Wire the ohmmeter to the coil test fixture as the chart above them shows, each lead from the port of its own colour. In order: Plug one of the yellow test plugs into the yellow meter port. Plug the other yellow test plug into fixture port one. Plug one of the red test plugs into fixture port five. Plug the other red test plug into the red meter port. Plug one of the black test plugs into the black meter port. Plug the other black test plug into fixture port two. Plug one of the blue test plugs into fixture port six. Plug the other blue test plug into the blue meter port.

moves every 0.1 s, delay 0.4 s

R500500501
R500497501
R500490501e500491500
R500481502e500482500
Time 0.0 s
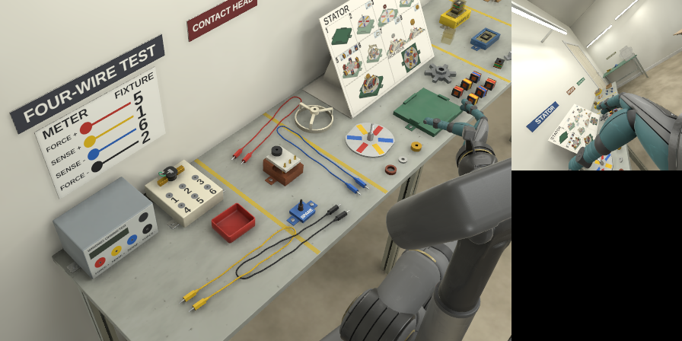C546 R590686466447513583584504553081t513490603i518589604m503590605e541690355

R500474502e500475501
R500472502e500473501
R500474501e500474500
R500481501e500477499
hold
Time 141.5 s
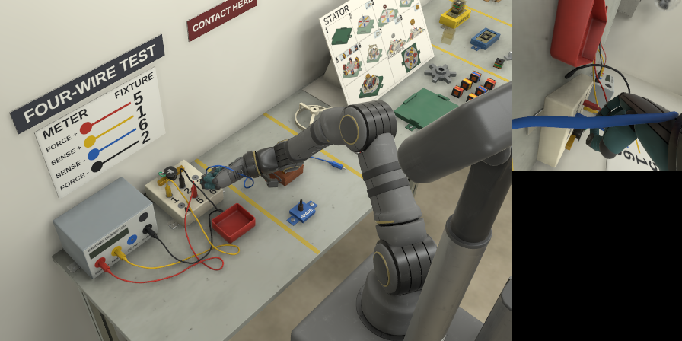C546 R466763496424541550441487420000t514532591i516545592m505538554e550685456

Rt500499500i500501500m500500502
Ri500499500m500500501
hold
hold
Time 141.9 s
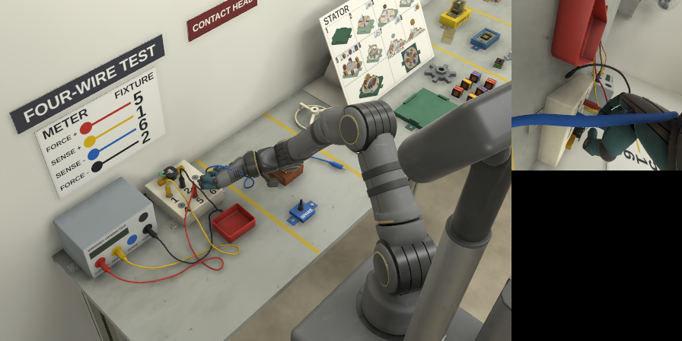C546 R466763497424541550441487420008t515525590i515555591m505536562e550685456

R502500500
R505500499
R510497498
R514494496
R521491495501499500500
R528489495503498499500
R534487496505497498500
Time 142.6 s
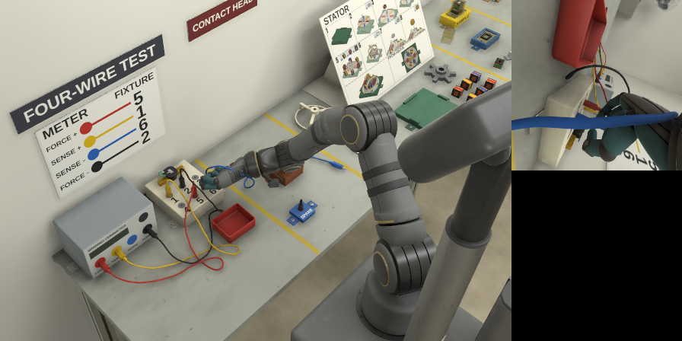C546 R467763496424542549441486420008t515525590i515554591m505536562e550685456

R538486498508496497500
R540485500510494496500
R542485501512493495500
R542485502513493495500
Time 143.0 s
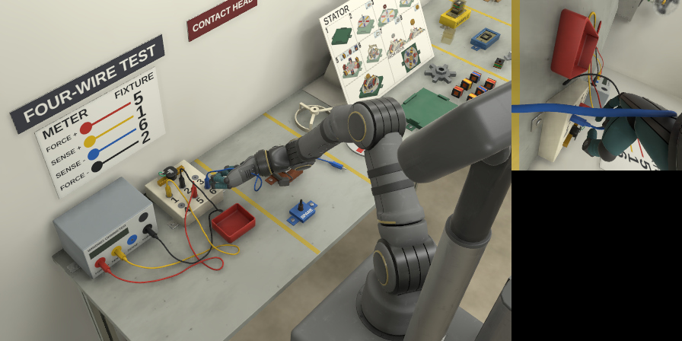C546 R475759495423541550442489419008t515525590i515554591m505536562e555680453

R543485502513493495500
R542486502512493495500
R541486503511493495500
R539486502509494496500
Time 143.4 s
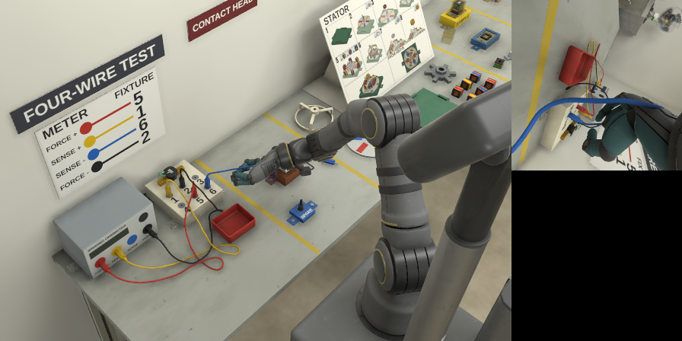C546 R487755495422539549447501415008t515525590i515554591m505536562e558676449

R536487502506496497500
R527490501504498499500
R518494501
R509497500501499500500
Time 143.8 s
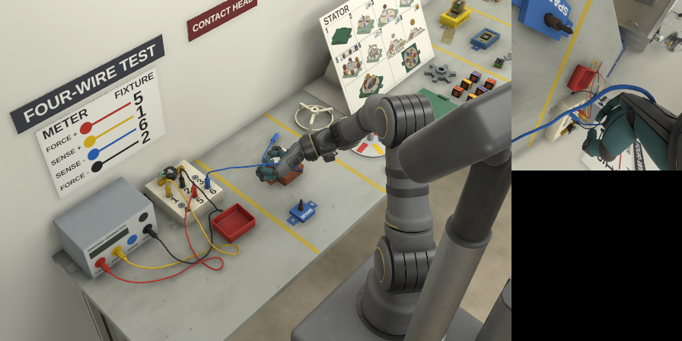C546 R501750495420536549454516413008t515525590i515554591m505536562e562671443

hold
hold
hold
hold
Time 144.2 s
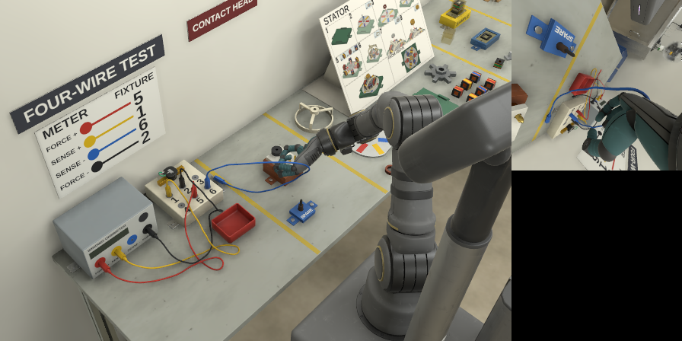C546 R510747496420535548457521412008t515525590i515554591m505536562e565668440

hold
hold
hold
R503498499
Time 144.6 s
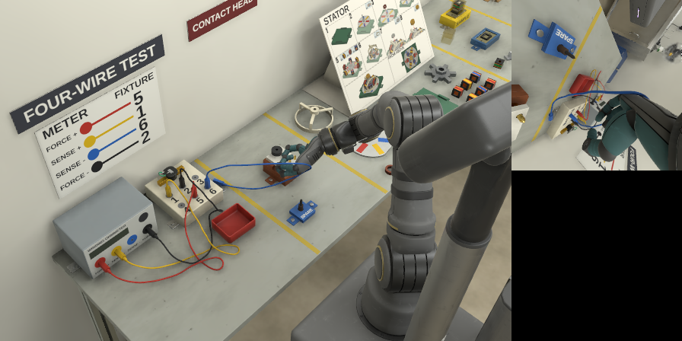C546 R511747496420535548457521412008t515525590i515554591m505536562e565668440

R507495498
R514490497501498497500
R518487497502494494500
R514487498506486486500
R506490498510477478500
R499493498514471473500
R495496499517469472500
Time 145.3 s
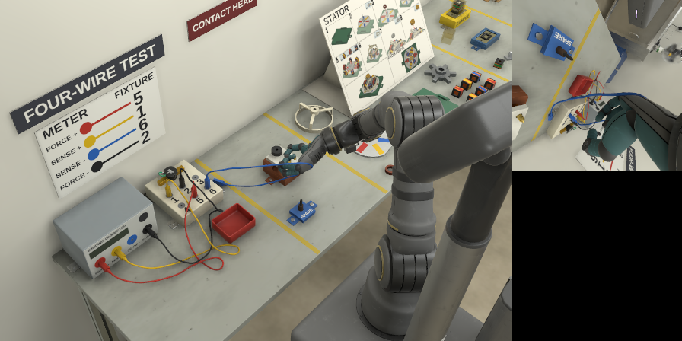C546 R513746495419535548458522412008t515525590i515554591m505536562e566668439

R494497498519468473500
R493497498520467474500
R493498497521467475500
R493499496521466476500
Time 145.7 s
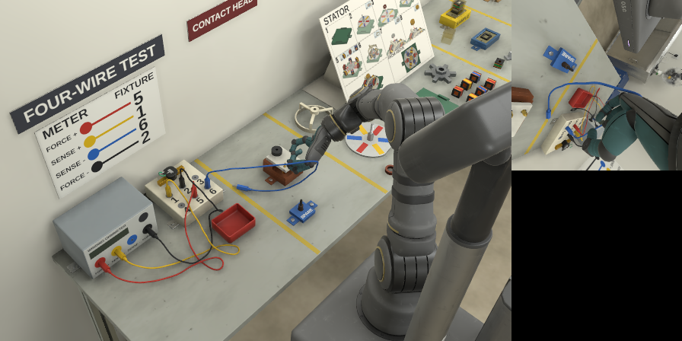C546 R516742493419548534484537409008t515525590i515554591m505536562e564666435

R494500496522466478500
R494501495522465479500
R495501495523465481500
R496502495523464482500
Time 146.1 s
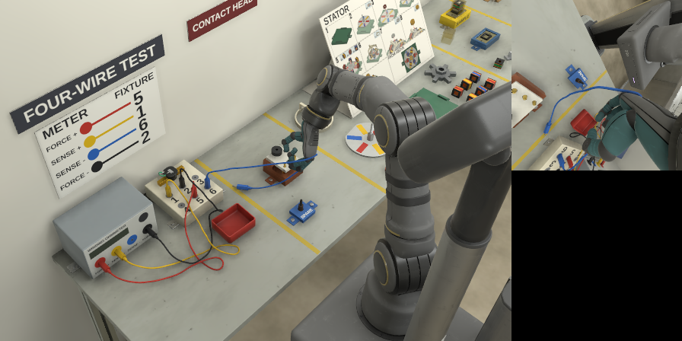C546 R514742492429568516537556426008t515525590i515554591m505536562e558665433

R497502496523463484500
R498503496522463485500
R499503496522462486500
R499504496522462486500
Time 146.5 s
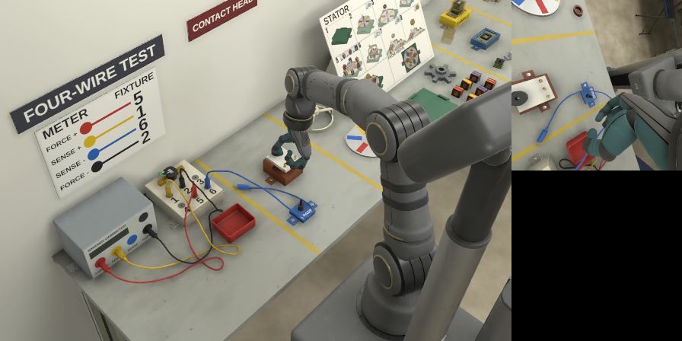C546 R512743490440579510570558458008t515525590i515554591m505536562e556664429

R501504498522461487500
R501504499521461488500
R502505501520460488500
R501505502519461489500
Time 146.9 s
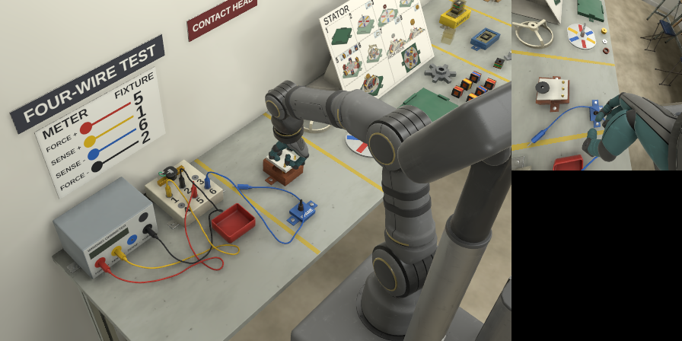C546 R512744488453588508588546514008t515525590i515554591m505536562e557661421

R501505504518463490500
R500504506515466491500
R499504507512472493500
R498503508509479494500
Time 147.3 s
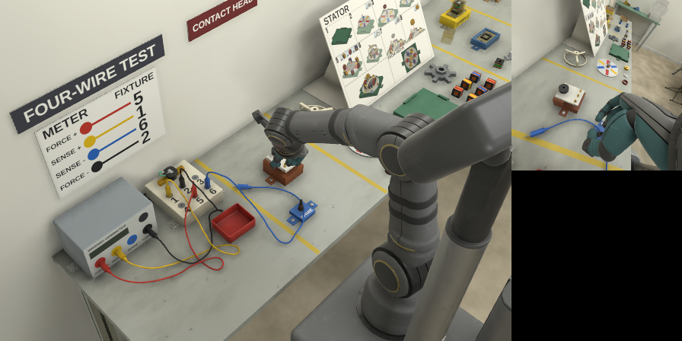C546 R512746488460591510578528556008t515525590i515554591m505536562e559660415

R498502506506487496500
R499501504503493498500
hold
R500500502501499500500
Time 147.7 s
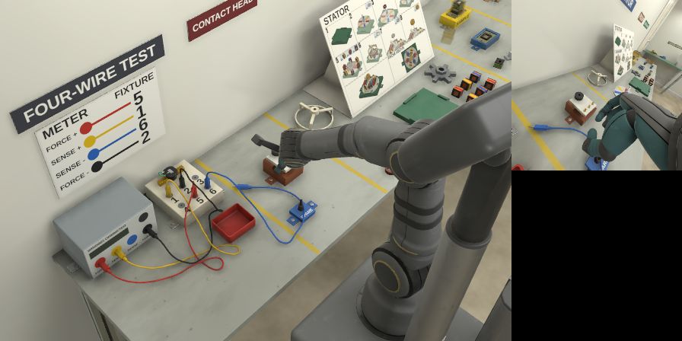C546 R513747490466593513550507586008t515525590i515554591m505536562e562660412

hold
hold
hold
hold
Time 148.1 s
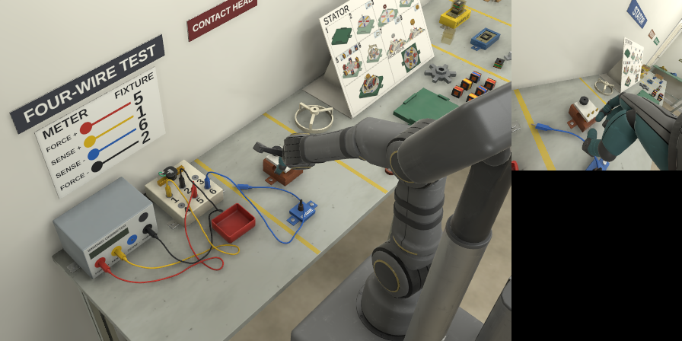C546 R512748491467594513539501592008t515525590i515554591m505536562e562660412

R494503505499499500500
R486508510499497499500
R474520519499494498500
R466533525499492497500
R465546526499491497500
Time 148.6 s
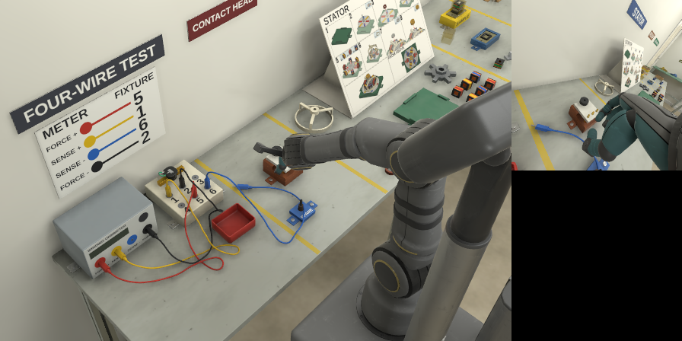C546 R512748491467593514539500592008t515525590i515554591m505536562e562660412

R469552523499491497500
R478548516499493497500e472524538
R487540509499495498500
R494526505
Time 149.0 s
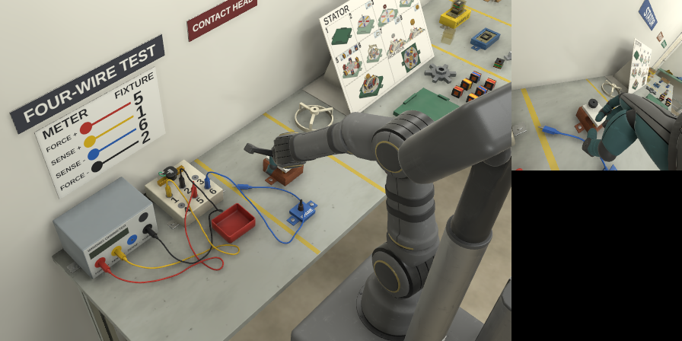C546 R504755497469595510533500594008t515525590i515554591m505536562e552663425

R498515502
hold
hold
hold
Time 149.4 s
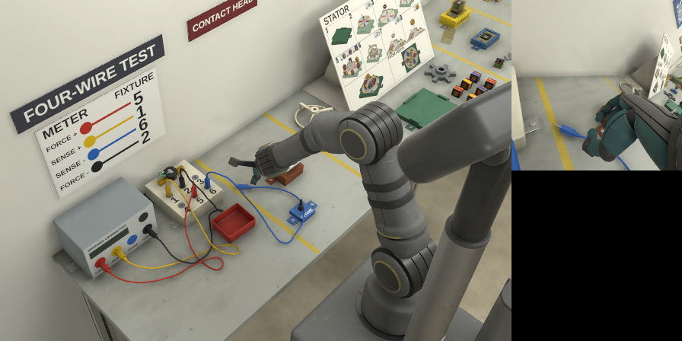C546 R497771502472596507525501597008t515525590i515554591m505536562e544671436

hold
hold
R499506500
R497512500501500500500
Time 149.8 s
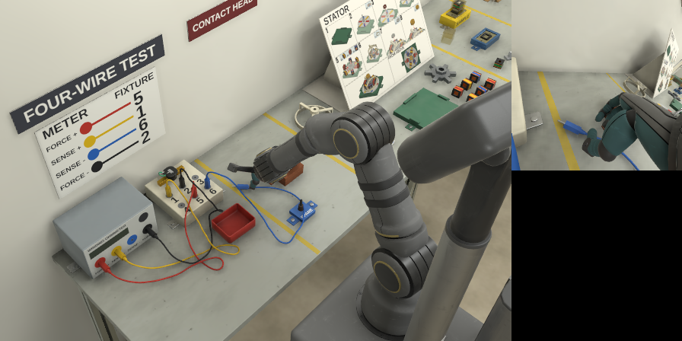C546 R496773502472596507525501597008t515525590i515554591m505536562e543671436

R495519501
R493521502
R495518502
R497512501
R499506501
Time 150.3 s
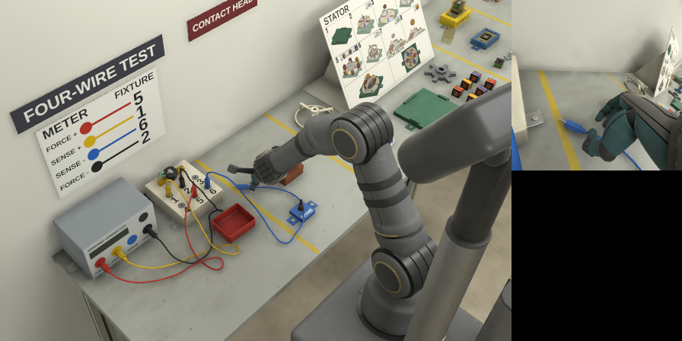C546 R496776502471596507525500597008t515525590i515554591m505536562e541673438

hold
hold
hold
Rt500504500i501496500
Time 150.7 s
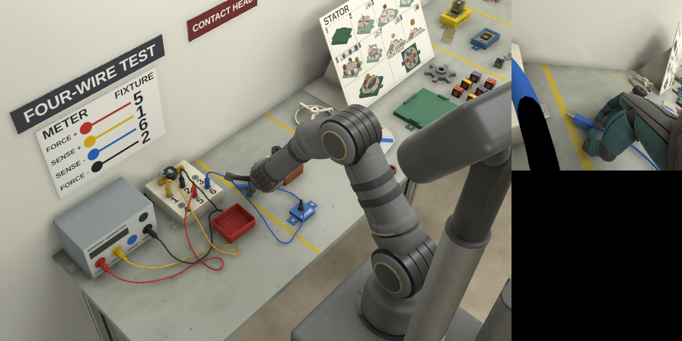C546 R494781503472596507525500597008t515525590i515554591m505536562e539676440

hold
Ri501496500
Ri500496500
Rt500502500i500496500
Ri500496500
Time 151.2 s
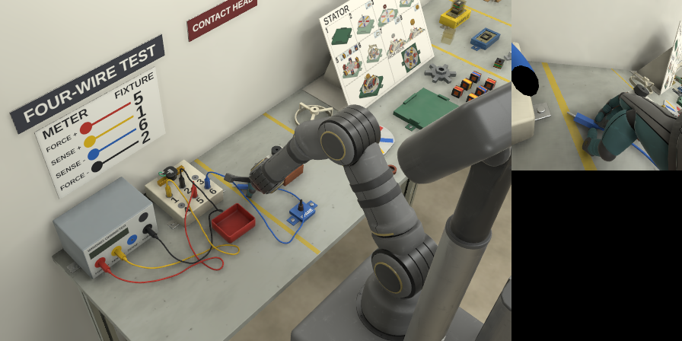C546 R494782503471596508525500597005t515526590i515552591m505536562e539676440

Rt499503500i500496500
Rt500503500i500500501
Rt500500499i500499499
Rt501502499i501497498m500500498
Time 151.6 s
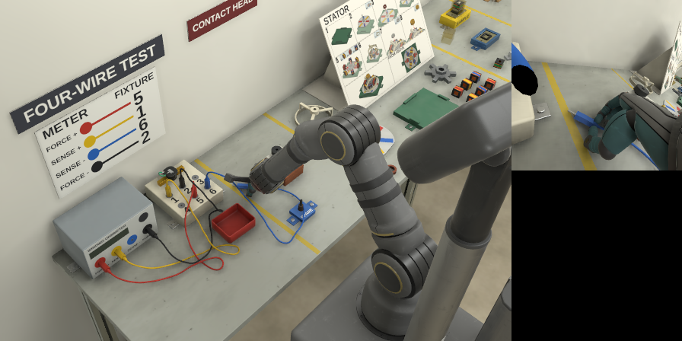C546 R494782503471596508525500597000t515529590i516547591m505536562e539676440

Ri501496498m500500497
Rt500504499
R500499500t500503499m500500497
R500496500t500502500i500498500
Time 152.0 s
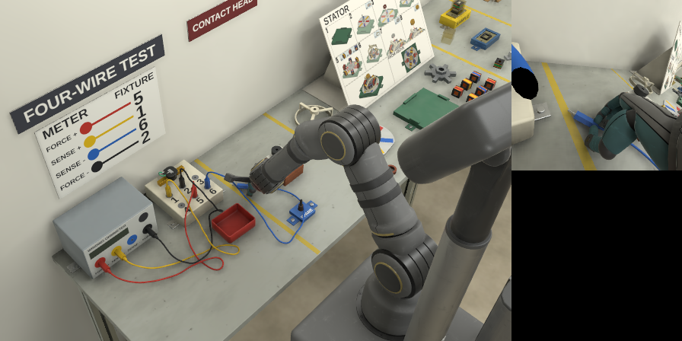C546 R494782503472596508525500597000t515530590i516546591m506536562e539676440

R500491500i500498499m500500498
R500484500
R500476501i500497499
R500469501
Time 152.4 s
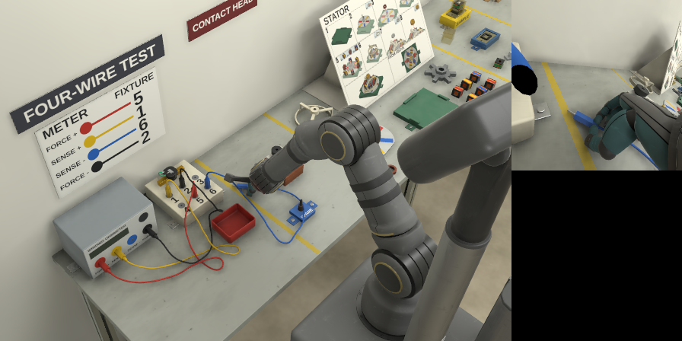C546 R494782503472596507525500597000t515530590i516546592m506536558e539676440

R500467501
R500472500
R500481500
R500490500
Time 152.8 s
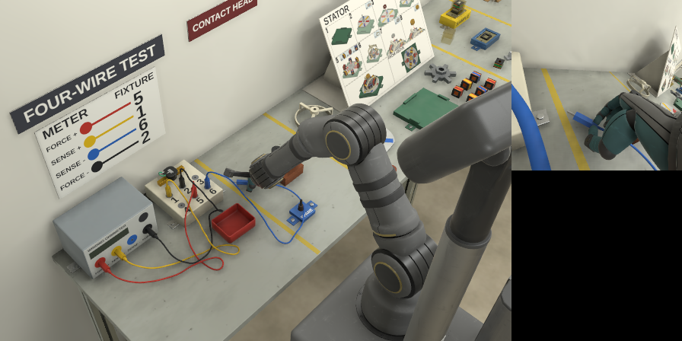C546 R494775503471596508525500597000t515530591i516545592m506536557e542673437

hold
hold
hold
R504495501
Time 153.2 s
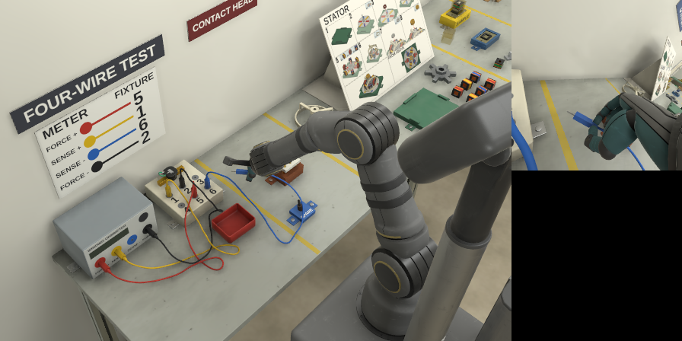C546 R494767503471596508525500597000t515530591i516545592m506536557e545670434

R510489502
R521478503499503500500
R531470504499506500500
R540462504497513499500
R546460503495520498500
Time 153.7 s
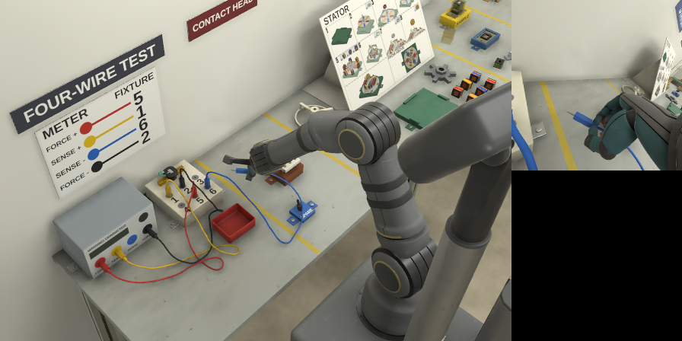C546 R494767503472596508525500597000t515530591i516545592m506536557e545669434

R549460502493525498500
R551462500492528498500
R553463497492529498500t500504498i501497498
R553463494491530499500i501496498m500501499
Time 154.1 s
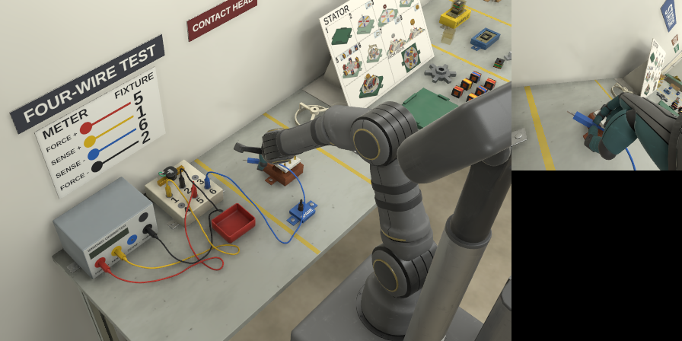C546 R505756504472596509534501594000t515530591i516545592m506536557e554664427

R548461487490530501500t500505498m500501498
R538458480490530503500
R520456470491527505500m500500498
R500457463492523506500
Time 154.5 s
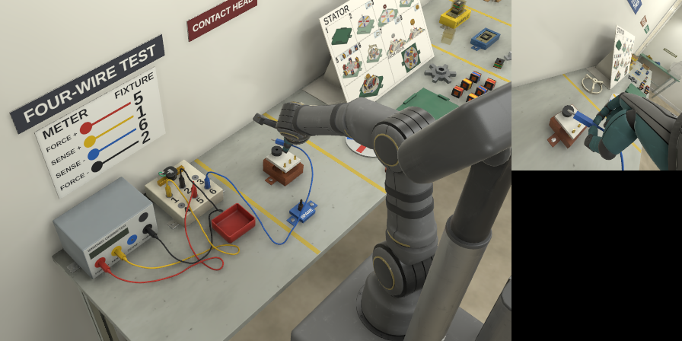C546 R522743504477597509562508578000t515530590i516545592m506536557e560661419

R483462458493519507500i500495497
R471468456494515507500
R463476455496511508500
R459484454497508509500
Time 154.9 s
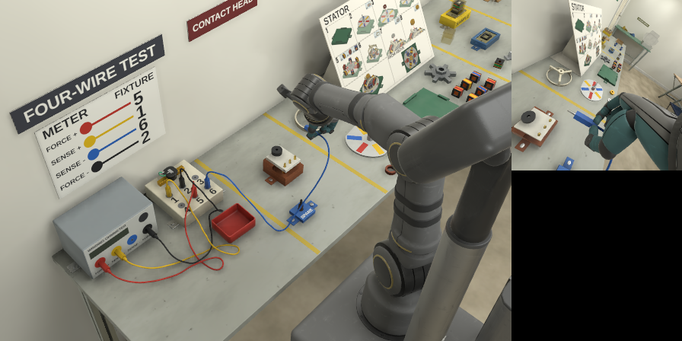C546 R534729497475597506583518553000t515530590i516545592m506537555e564660411

R456494455497505510500
R454502456497503511500
R453509459498500511500
R452515461498498511500
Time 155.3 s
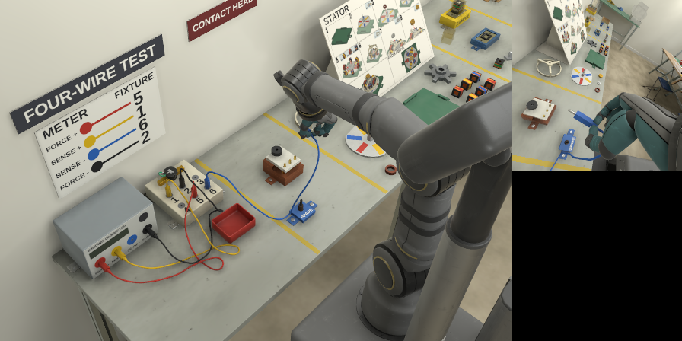C546 R526720484469595505588527538000t515530590i516545592m506537554e565659406

R452519463499496511500
R451522466498494512500
R451524468498493512500
R451526470498493511500
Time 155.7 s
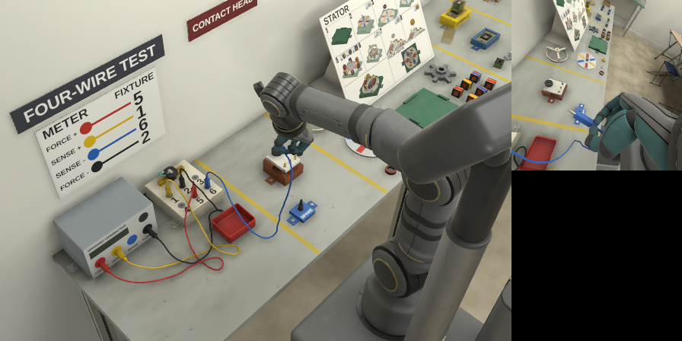C546 R508720467456590505585540534000t515530590i516545592m506537554e566659403

R450528471498492511500
R450529473498492511500
R450530476497493510500
R450532478496493509500
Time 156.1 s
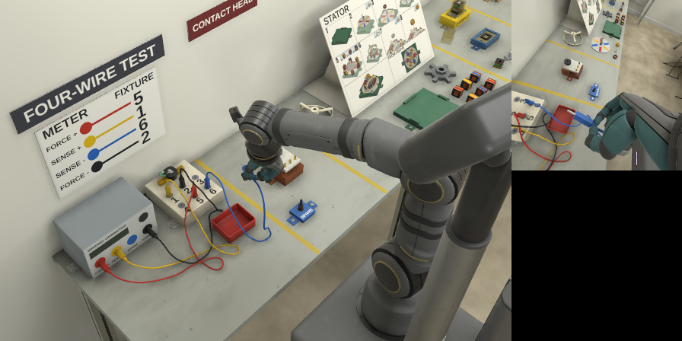C546 R491727455445583500577551539000t515530590i516545592m506537554e564659405

R451536480496494508500
R452539482496495508500
R453541485496497507500
R454543488496498507500
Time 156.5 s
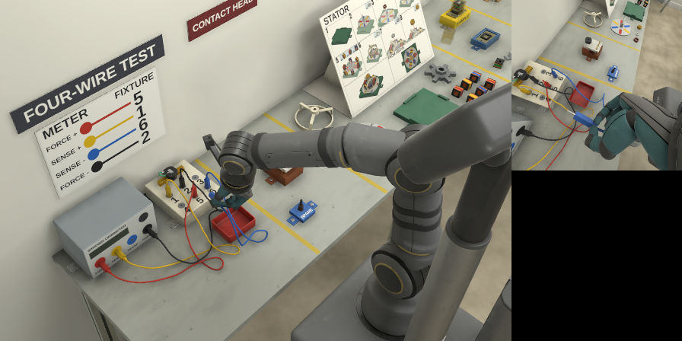C546 R476735446437577494568559543000t515530590i516545592m506537554e559660410

R456546493496500505500e457526527
R458547498496501505500e457530525
R462545507
R467540514498502503500
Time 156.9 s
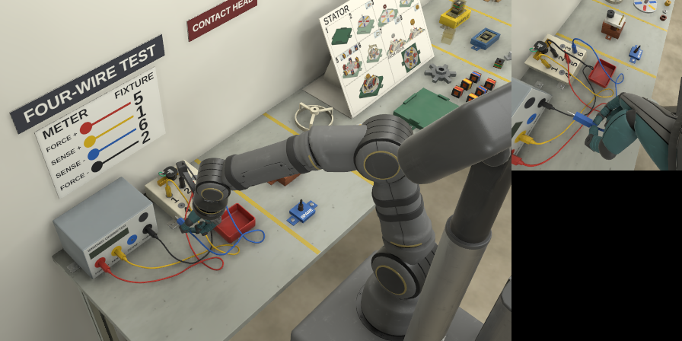C546 R458749439431570486560568543000t515530590i516545592m506537554e543666421

R474531518498502502500
R481522518
R489513514
R494507509t501503499i501497499
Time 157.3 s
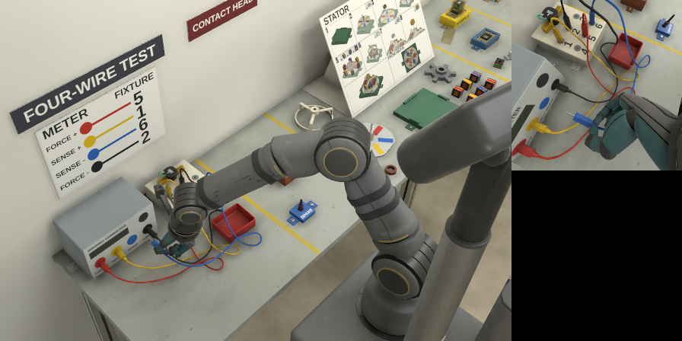C546 R445763437427567483557572540000t515530590i516545592m506537554e532673428

Rt500503499m500500501
Rm500500502
hold
Ri500497498
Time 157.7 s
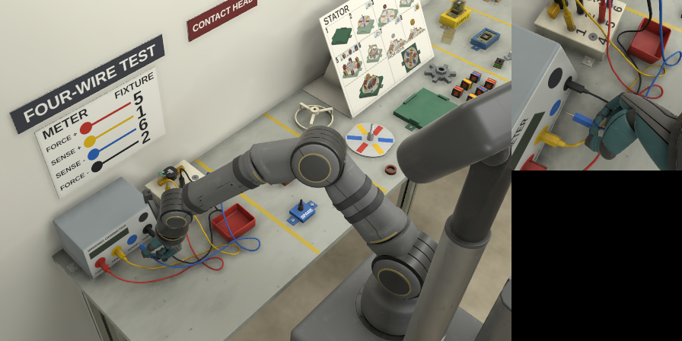C546 R437772442426565483556573538000t515530590i516545592m506537554e525681432

hold
hold
hold
R499499501498501499500
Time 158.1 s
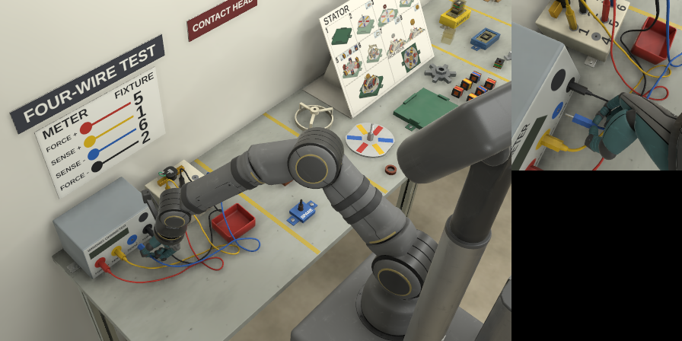C546 R437773443426565483556574538000t514530591i516545592m506537556e524682432

R498499502496501497500
R497500503495501496500
R497500503495500495500
R497500504496500496500
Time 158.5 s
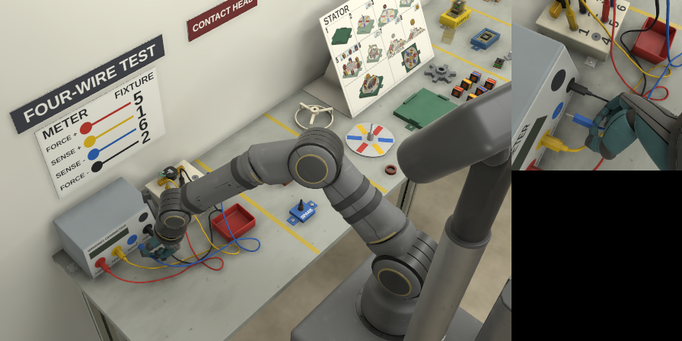C546 R437772443426565483556574538000t514530591i516545592m506537556e524682432

R496499505
R496500505
R495499505
R496500505
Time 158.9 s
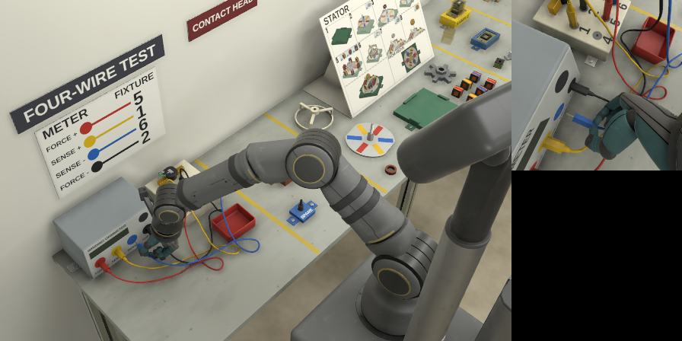C546 R436773444429568480560573533000t514530591i516545592m506537556e523685435

hold
R499500503
hold
Rt501504498i501496498
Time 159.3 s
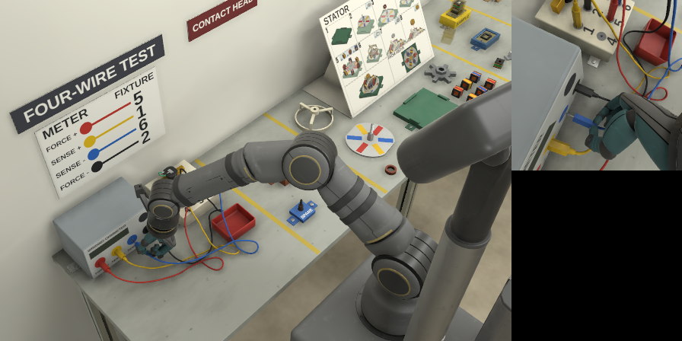C546 R434773445430568479561572533000t514530591i516545592m506537556e522687435

hold
Rt501505498i501495498m500500499
Ri501495497
R499499502t502508496i502492495
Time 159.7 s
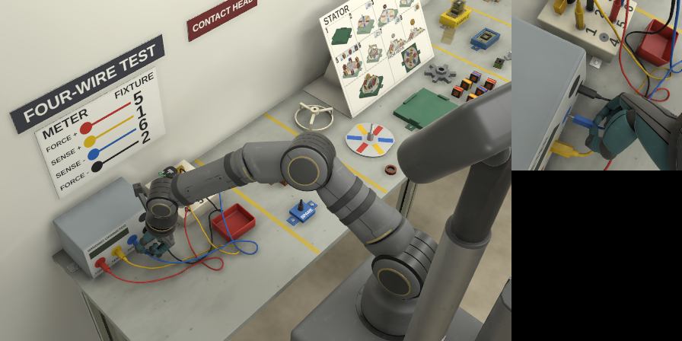C546 R434773446430568480561572532000t514530591i516545592m506537556e521688435

R497498503t502513493i502488492m500500499
R495498505t503514492i501487491
R493497506t502514492m500501498
R494498506
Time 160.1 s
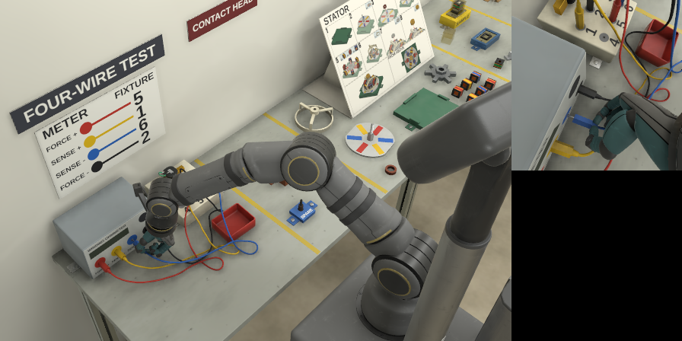C546 R434773446430568480561572532000t514530591i516545592m506537555e521688435

R494497505
R494497506
R493496507
R491496508
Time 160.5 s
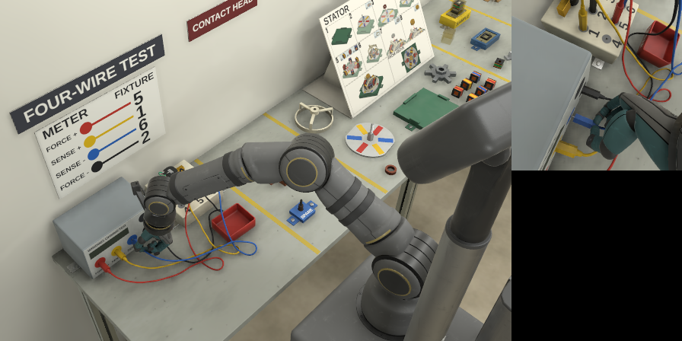C546 R432772447430568480561572532000t513532590i516544591m506538554e521688436

R490496510
R489496511
R488496513
R487497514
